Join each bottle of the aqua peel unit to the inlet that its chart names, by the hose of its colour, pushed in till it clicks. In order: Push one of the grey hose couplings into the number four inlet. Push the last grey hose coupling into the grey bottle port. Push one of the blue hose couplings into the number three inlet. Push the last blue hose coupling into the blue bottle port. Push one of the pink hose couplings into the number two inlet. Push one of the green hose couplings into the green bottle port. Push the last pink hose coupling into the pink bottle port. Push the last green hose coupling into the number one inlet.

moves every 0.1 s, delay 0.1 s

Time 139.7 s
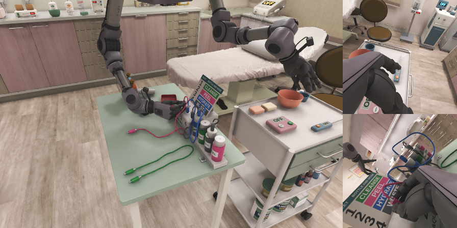C534 R512629464589501546546500411007t515535624i521558626m505557626r488543556l472541551e423573507 L631588427536571439432475431096t515512623i526395624m505394625r484394622l460398603e562558513

R497510507
R496511508
R496512508
R496512509
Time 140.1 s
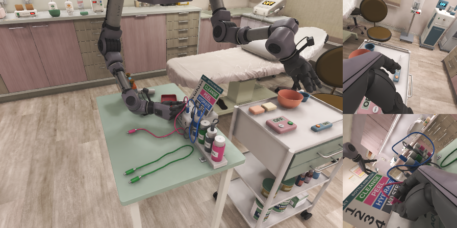C534 R512631465589501546546499411007t515536624i521559627m505559626r488543556l472541551e424573507 L631588426536571439432475431096t515512623i526395624m505394625r484394622l460398603e562558513

R496510509i498475489m500478488
R496510510
hold
hold
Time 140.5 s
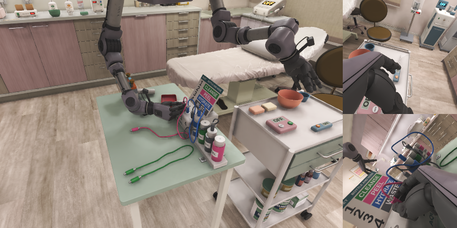C534 R511631465589500545545499411007t515537624i521559627m505559627r488543556l472541551e424573507 L631588426536571439432475431096t515512623i526395624m505394625r484394622l460398603e562558513

R497507507
R498504505
R499501503
R500499501
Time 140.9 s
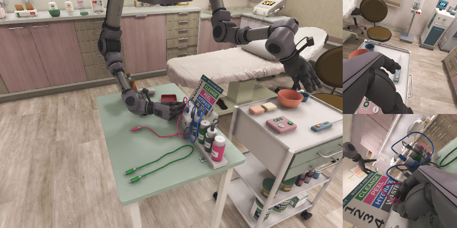C534 R511631465589501545545499411007t515537624i521559627m505559626r488543556l472541551e424573507 L631588426536571439432475431096t515512623i526395624m505394625r484394622l460398603e562558513

R500499501
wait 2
Rt503520493i499487496m500488495
R499501501t501500500i500500501m500499500
Rt500499500i500501500m500501500
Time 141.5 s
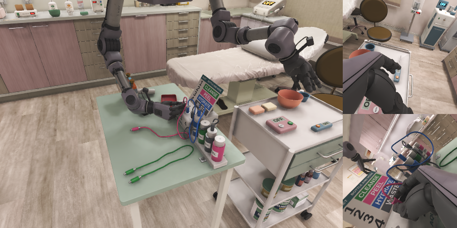C534 R511630465589502546546500411008t514536624i521559627m505559627r488543556l472541551e423573507 L631588427536571439432475431096t515512623i526395624m505394625r484394622l460398603e562558513

hold
R499501500t500500499i500501499m500500499
R498500499t500500499m500500499
R494498497t500496499i500504499m500504499
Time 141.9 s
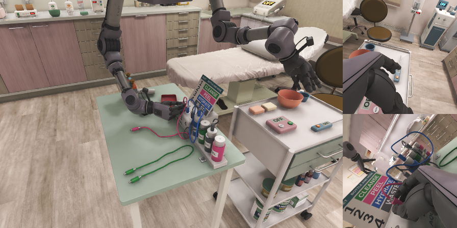C534 R511630465589502546546500411012t514534624i522561627m505562627r488543556l472541551e423573507 L631588427536571439432475431096t515512623i526395624m505394625r484394622l460398603e562558513

R490496493500500501500t500493500i501508498m500507498r500498504l500498504
R482494483497500505500t501493501i501507499r500497506l501497505
R476492473494500510500i500503499m500503499r500498507l500499505
R471492462491499516500r500499506l500499505
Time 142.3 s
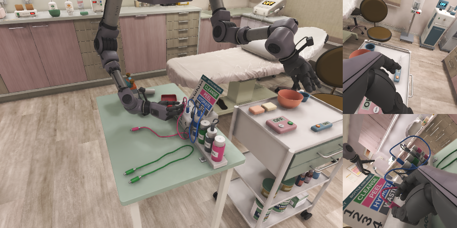C534 R507629461589506546546500411024t514529624i522567626m505567625r488541559l473539554e418571505 L631588427536571439432475431096t515512623i526395624m505394625r484394622l460398603e562558513

R469492452488499520500m500499500r500500504
R470494447487499521500l500499503
R473496446487499521500r500500501
R475497445487499522500r500500501
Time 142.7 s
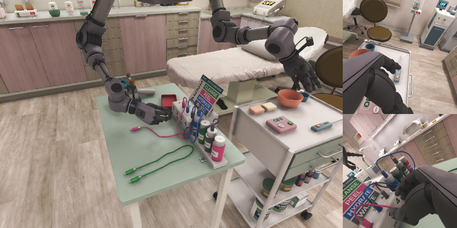C534 R493627442582537544548499412026t515527624i522567625m505567625r489540565l473538559e403562494 L631588427536571439432475431096t515512623i526395624m505394625r484394622l460398603e562558513

R476498444487499522500
R478501443487500522500
R480503444486500522500
R480505443486499523500
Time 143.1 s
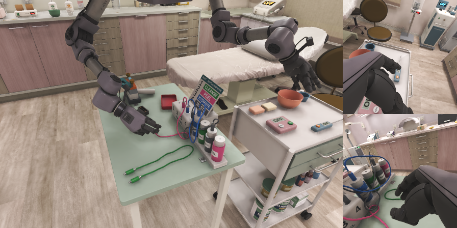C534 R481627417563569535550499413026t515527624i522567625m505567625r489540566l473538559e400558482 L631588427536571439432475431096t515512623i526395624m505394625r484394622l460398603e562558513

R480507442486499523500
R481509443487500523500
R483513446487500523500
R487516454486499523500
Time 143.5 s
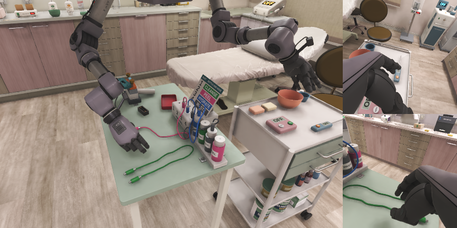C534 R471631392536591520552498414026t515527624i522567625m505567625r489540566l473538559e409561473 L631588427536571439432475431096t515512623i526395624m505394625r484394622l460398603e562558513

R492517466487499522500
R496517480489500519500
R499515491492500515500
R500511497496499509500
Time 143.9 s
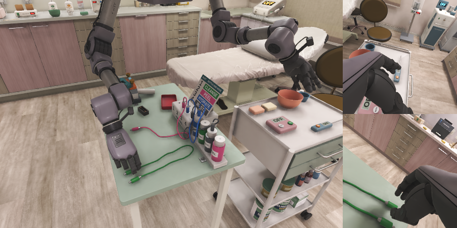C534 R466638375504600501553499415026t515527624i522567625m505567625r489540566l473538559e427568468 L631588427536571439432475431096t515512623i526395624m505394625r484394622l460398603e562558513

hold
hold
hold
hold
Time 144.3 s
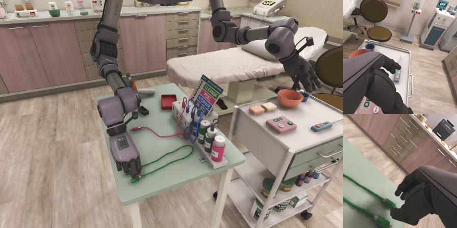C534 R465640374499600499554500416026t515527624i522567625m505567625r489540566l473538559e428569468 L631588427536571439432475431096t515512623i526395624m505394625r484394622l460398603e562558513

hold
R503508498
R506515496
R507519496
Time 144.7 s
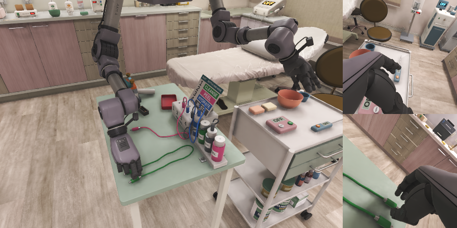C534 R466642374498600499554500416026t515527624i522567625m505567625r489540566l473538559e430569468 L631588427536571439432475431096t515512623i526395624m505394625r484394622l460398603e562558513

R505520497
R502516498
R501511499
R500505500
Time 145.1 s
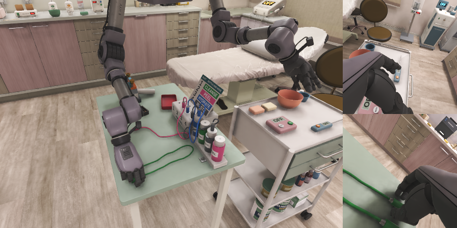C534 R468649372499600499554500416026t515527624i522567625m505567625r489540566l473538559e437570465 L631588427536571439432475431096t515512623i526395624m505394625r484394622l460398603e562558513

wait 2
Rt500502500i500499500m500499500
Rt500505500i500496500m500496500
hold
Rt500506500i500496500m500496500
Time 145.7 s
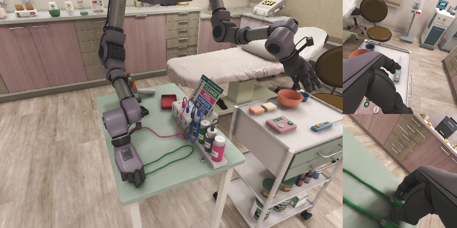C534 R468650372498600499554500416021t515528625i522564625m505564625r489540566l473538559e437570465 L631588427536571439432475431096t515512623i526395624m505394625r484394622l460398603e562558513

Rt500506499i500495500m500496500
Rt500506499m500496500
Rt500506499i500495500m500496500
Ri500495500m500496500
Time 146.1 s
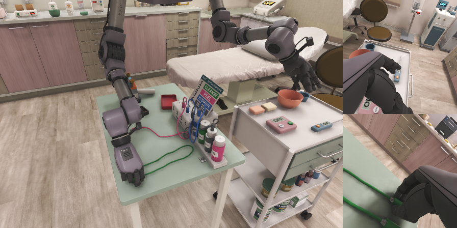C534 R468650372498600499554500416013t515532624i522560625m505560625r489540566l473538559e437570465 L631588427536571439432475431096t515512623i526395624m505394625r484394622l460398603e562558513

Rt500499500i500499500m500501500
Rt502514495i500494497m500494497r500500499l500500499
Rt504528488i499487494m500488493r500500497l500500497
Rt505537481i499482492m500483491
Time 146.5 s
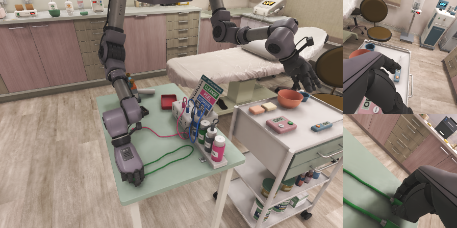C534 R468650372499600499554500416010t515534624i521559625m505559625r489540566l473538559e437570465 L631588427536571439432475431096t515512623i526395624m505394625r484394622l460398603e562558513

Rt505535482i498481492r500500497
Rt505534483r500500497l500500498
Rl500500498
Rr500500497l500500498
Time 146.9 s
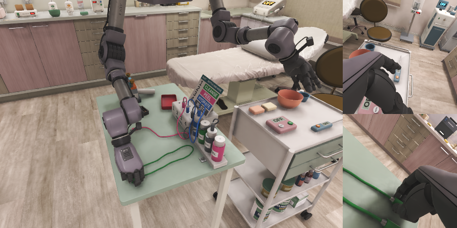C534 R468650372499600499554500416008t515536623i521559625m505559624r489540562l473538556e437570465 L631588427536571439432475431096t515512623i526395624m505394625r484394622l460398603e562558513

Rr500500497l500500498
hold
Rr500501497l500501498
hold
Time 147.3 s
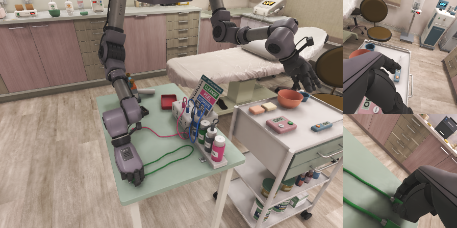C534 R468650372499600499554500416008t515536623i521559625m505559624r489540558l473538554e437570465 L631588427536571439432475431096t515512623i526395624m505394625r484394622l460398603e562558513

hold
Rt502518493i499490496m500491496
Rt500499500i500499500m500499500r500499501l500499501
Ri500501500m500501500
hold
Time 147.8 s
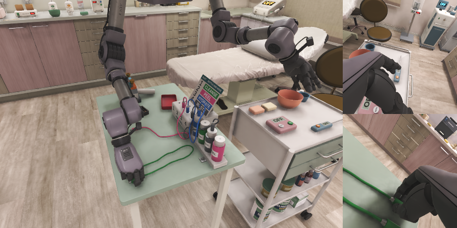C534 R468650372499600499554500416009t515535623i522559625m505559625r488541557l473538553e437570465 L631588427536571439432475431096t515512623i526395624m505394625r484394622l460398603e562558513

Rt500501500i500501500m500501500
Rt500500499i500502500m500501500
Rt500496500i501506500m500505500r500500501
Rt500495500i501507500m500507500r500500504l500500503
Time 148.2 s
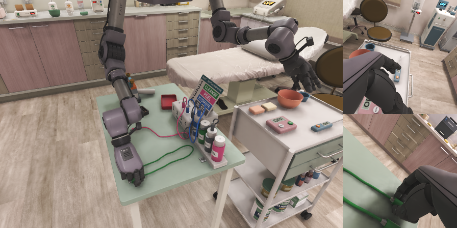C534 R468650372499600499554500416013t515533624i522560625m505561625r488540558l473538553e437570465 L631588427536571439432475431096t515512623i526395624m505394625r484394622l460398603e562558513

Rt500495501i501507501m500505501r500499505l500500504
Ri501506501m500501501r500500506l500500505
Rr500500505
Rt501498501i500504501m500499500l500500502
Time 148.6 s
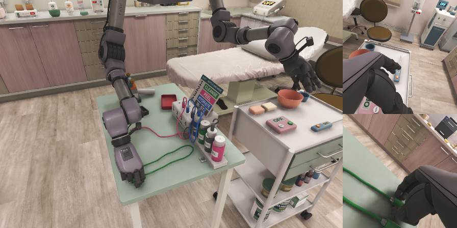C534 R468650372499600499554500416023t515528624i522566625m505566626r489540563l473538558e437570465 L631588427536571439432475431096t515512623i526395624m505394625r484394622l460398603e562558513

hold
hold
Rt500503500i500497500m500496500
Rt500505500i499494500m500495500
Rt500506500m500495500
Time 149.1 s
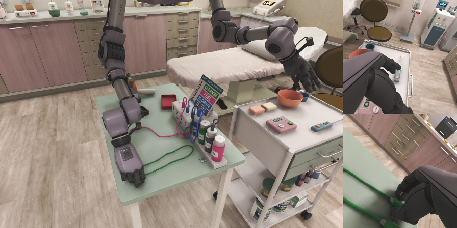C534 R468650372499600499554500416023t515528625i522567626m505564626r489540566l473538559e437570465 L631588427536571439432475431096t515512623i526395624m505394625r484394622l460398603e562558513

Rt500505500i499493500m500494500
Rt500505500i499493500m500495500
Rt500501500i499493500m500497500
Ri499493499m500500499
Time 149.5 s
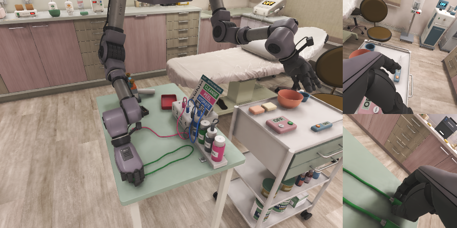C534 R468650372499600499554500416013t515532625i522561626m505559626r489540566l473538559e437570465 L631588427536571439432475431096t515512623i526395624m505394625r484394622l460398603e562558513

R500502501t501509497i500495498m500495498
Rt502525491i499489495m500488495r500500498l500500498
Rt505538482i499483492m500482491r500500497
Rt505540480i498480491m500481490l500500497
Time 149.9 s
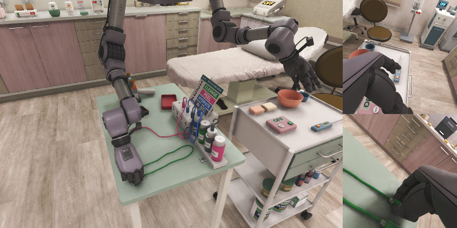C534 R468650372499600499554500416009t515533625i521558625m505557626r489540565l473538558e437570465 L631588427536571439432475431096t515512623i526395624m505394625r484394622l460398603e562558513

Rr500500497
Rr500500497l500500498
Rt506538480m500481489l500500498
Rr500500497l500500498
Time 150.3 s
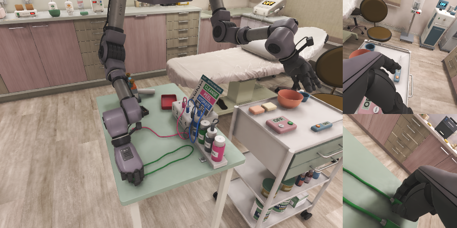C534 R468650372498600499554500416008t514535624i521557625m505557625r489540562l473538556e437570465 L631588427536571439432475431096t515512623i526395624m505394625r484394622l460398603e562558513

R500498501
R500493501r500501497l500501498
R501483500501500497500
R503473501503501492500
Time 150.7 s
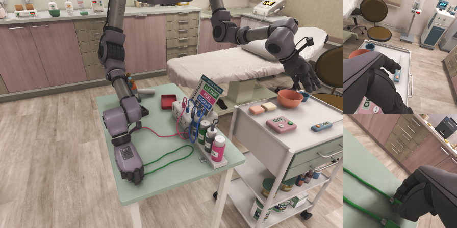C534 R468648373499600499554500416008t514535624i521558626m505557625r488541558l473538553e435570466 L631588427536571439432475431096t515512623i526395624m505394625r484394622l460398603e562558513

R508465506506502486500r500501499l500501498
R514459512510502480500
R521459518512502477500
R527463522512502476500r500501499l500501499
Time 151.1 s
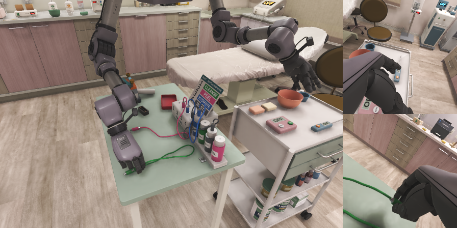C534 R472634376518598507552497414008t514535624i521558626m505557625r488542557l472539551e425567467 L631588427536571439432475431096t515512623i526395624m505394625r484394622l460398603e562558513

R531469526512502476500
R533474528512503476500
R536478528512503476500
R538482530512502476500
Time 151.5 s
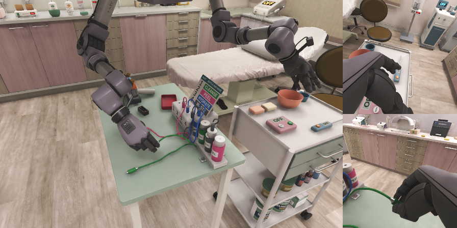C534 R486620387550584521547495412008t514535624i521558626m505557625r488543556l472540550e415564469 L631588427536571439432475431096t515512623i526395624m505394625r484394622l460398603e562558513

R540486531512502475500
R540490531512503475500
R541493532512503476500
R542496532511503476500
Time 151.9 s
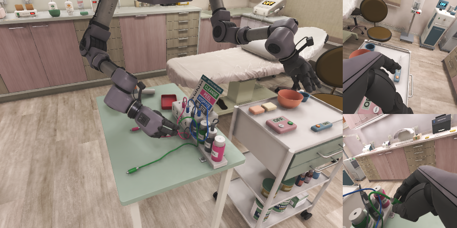C534 R504612400577556531541494409008t514535624i521558626m505557625r488543556l472540550e417567475 L631588427536571439432475431096t515512623i526395624m505394625r484394622l460398603e562558513

R541501530511502476500
R536505526512502477500
R529507519510502480500
R524509516508502483500
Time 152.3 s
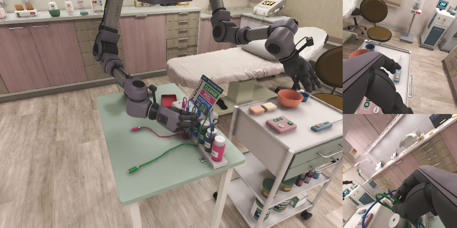C534 R522611413592520535536496407008t514535624i521558626m505557625r488543556l472540550e427573482 L631588427536571439432475431096t515512623i526395624m505394625r484394622l460398603e562558513

R518508511505501489500
R512507507503500495500
R506505503501500499500
Rt506539480i498479490m500480489
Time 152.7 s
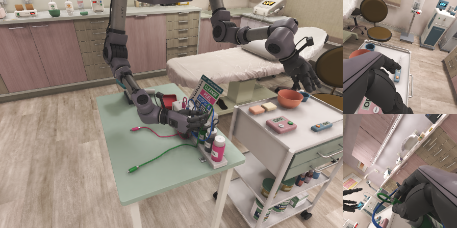C534 R530614418594501534534498406008t514535624i521558626m505557625r488543556l472540550e437575482 L631588427536571439432475431096t515512623i526395624m505394625r484394622l460398603e562558513

R501501500
hold
hold
R500501499
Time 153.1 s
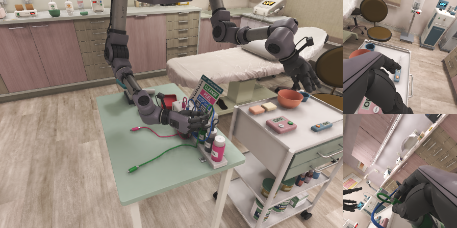C534 R531614419594501534534498406008t514535624i521557625m505557625r488543556l472540550e437575483 L631588427536571439432475431096t515512623i526395624m505394625r484394622l460398603e562558513

R500503499
R500504499
R500504500
R500504500
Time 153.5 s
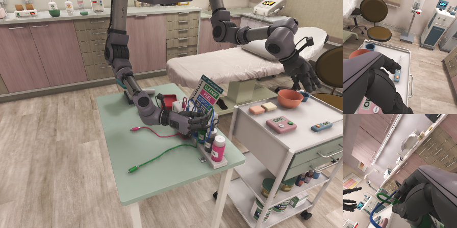C534 R531615418594501534534498406008t514535624i521557625m505557625r488543556l472540550e438575482 L631588427536571439432475431096t515512623i526395624m505394625r484394622l460398603e562558513

R500504500
R500504500
R499504501
R499505502
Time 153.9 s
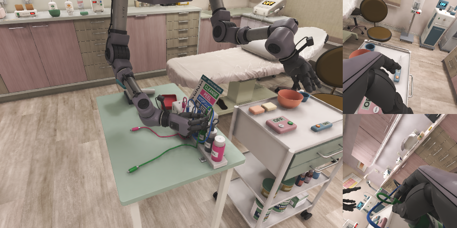C534 R531616418594501534534498406008t515535624i521558625m505557625r488543556l472540550e439575481 L631588427536571439432475431096t515512623i526395624m505394625r484394622l460398603e562558513

R499505503
R499505503
hold
hold
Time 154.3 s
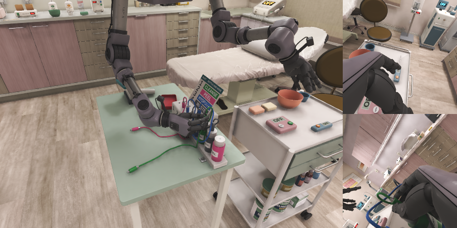C534 R531617418594501534534497406008t515535624i521558625m505557626r488543556l472540550e439575481 L631588427536571439432475431096t515512623i526395624m505394625r484394622l460398603e562558513

R498506503
R498508505
R497510507
R496511508
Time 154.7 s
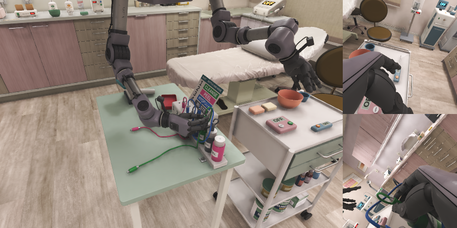C534 R531617419594500534534497406008t515535624i521558626m505558626r488543556l472540550e439575481 L631588426536571439432475431096t515512623i526395624m505394625r484394622l460398603e562558513

R496512509
R497513509
R496513509
R496511509
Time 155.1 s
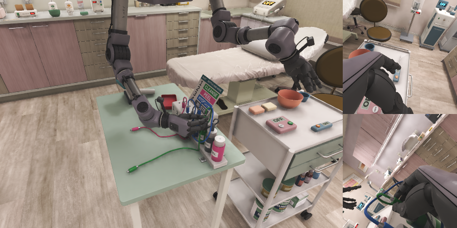C534 R531619419594500533533496406008t515537624i522559626m505560626r488543556l472540550e439575481 L631588426536571439432475431096t515512623i526395624m505394625r484394622l460398603e562558513

hold
hold
R497507507
R498504505
